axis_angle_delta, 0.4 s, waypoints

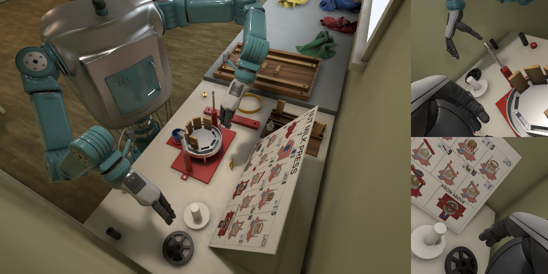R 587 -218 934, 0 0 -100, 98 17 0, 96, tips 15 -12 123, 21 105 125, 4 106 125. L 531 121 960, -5 -2 -100, -32 95 -1, 19, tips 15 -29 124, 21 -64 126, 4 -64 126. Base. Camera 862 -243 1482, -49 39 -78, 68 73 -6

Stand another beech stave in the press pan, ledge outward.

right position: 0.0 0.0 0.0; gripper: 9.6; thumb: 0.0 0.0 0.0; index: 0.0 0.1 -0.1; middle: 0.0 0.0 0.0
left position: 7.9 14.9 -0.4; rotation: 0.36 -0.93 0.02 16.1; gripper: 1.9; thumb: 0.0 0.0 0.0; index: 0.0 0.0 0.0; middle: 0.0 0.0 0.0
base: 0.0 0.0 0.0
